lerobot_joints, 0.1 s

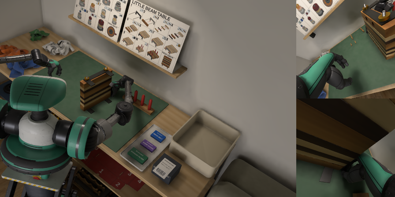R joints 88 28 -85 43 111 -55 -38, 695 -178 845, -8 10 -99, 72 69 1, 6, tips 15 38 124, 24 57 125, 6 61 125, -10 40 63, -21 39 57. L joints 134 54 -115 111 86 -57 41, 541 152 1030, 1 0 -100, -95 32 0, 39, tips 15 -20 124, 24 -74 126, 6 -74 125, -10 -40 66, -22 -39 59. Torso joints 213. Base. Camera -799 -521 2232, 74 5 -67, 19 -97 14
{"right_j1.pos": 88.2, "right_j2.pos": 28.0, "right_j3.pos": -84.6, "right_j4.pos": 42.5, "right_j5.pos": 111.4, "right_j6.pos": -54.9, "right_j7.pos": -37.6, "right_grip.pos": 6, "right_thumb_x.pos": 15.3, "right_thumb_y.pos": 37.7, "right_thumb_z.pos": 124.0, "right_index_x.pos": 23.8, "right_index_y.pos": 57.1, "right_index_z.pos": 124.8, "right_middle_x.pos": 6.0, "right_middle_y.pos": 60.6, "right_middle_z.pos": 125.0, "right_ring_x.pos": -9.8, "right_ring_y.pos": 39.9, "right_ring_z.pos": 62.9, "right_little_x.pos": -20.9, "right_little_y.pos": 39.2, "right_little_z.pos": 57.0, "left_j1.pos": 134.2, "left_j2.pos": 53.7, "left_j3.pos": -114.7, "left_j4.pos": 110.9, "left_j5.pos": 86.4, "left_j6.pos": -57.4, "left_j7.pos": 41.4, "left_grip.pos": 41, "left_thumb_x.pos": 15.2, "left_thumb_y.pos": -19.8, "left_thumb_z.pos": 124.4, "left_index_x.pos": 23.9, "left_index_y.pos": -74.0, "left_index_z.pos": 125.7, "left_middle_x.pos": 6.4, "left_middle_y.pos": -74.4, "left_middle_z.pos": 125.2, "left_ring_x.pos": -9.7, "left_ring_y.pos": -40.5, "left_ring_z.pos": 66.1, "left_little_x.pos": -21.6, "left_little_y.pos": -38.9, "left_little_z.pos": 59.3, "t1.pos": 213.5, "forward.pos": 0.0, "left.pos": 0.0, "turn_left.pos": 0.0}

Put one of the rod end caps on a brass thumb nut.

{"right_j1.pos": 88.2, "right_j2.pos": 28.1, "right_j3.pos": -84.7, "right_j4.pos": 42.5, "right_j5.pos": 111.4, "right_j6.pos": -55.0, "right_j7.pos": -37.5, "right_grip.pos": 0, "right_thumb_x.pos": 16.1, "right_thumb_y.pos": 48.3, "right_thumb_z.pos": 120.4, "right_index_x.pos": 22.7, "right_index_y.pos": 52.1, "right_index_z.pos": 123.2, "right_middle_x.pos": 6.2, "right_middle_y.pos": 53.7, "right_middle_z.pos": 122.6, "right_ring_x.pos": -9.8, "right_ring_y.pos": 39.9, "right_ring_z.pos": 60.1, "right_little_x.pos": -20.0, "right_little_y.pos": 39.2, "right_little_z.pos": 54.6, "left_j1.pos": 134.2, "left_j2.pos": 53.6, "left_j3.pos": -114.6, "left_j4.pos": 110.8, "left_j5.pos": 86.4, "left_j6.pos": -57.4, "left_j7.pos": 41.4, "left_grip.pos": 41, "left_thumb_x.pos": 15.3, "left_thumb_y.pos": -19.6, "left_thumb_z.pos": 124.4, "left_index_x.pos": 23.9, "left_index_y.pos": -74.1, "left_index_z.pos": 125.6, "left_middle_x.pos": 6.4, "left_middle_y.pos": -74.4, "left_middle_z.pos": 125.1, "left_ring_x.pos": -9.7, "left_ring_y.pos": -40.5, "left_ring_z.pos": 66.2, "left_little_x.pos": -20.9, "left_little_y.pos": -39.5, "left_little_z.pos": 59.5, "t1.pos": 213.4, "forward.pos": 0.1, "left.pos": 0.0, "turn_left.pos": 0.0}
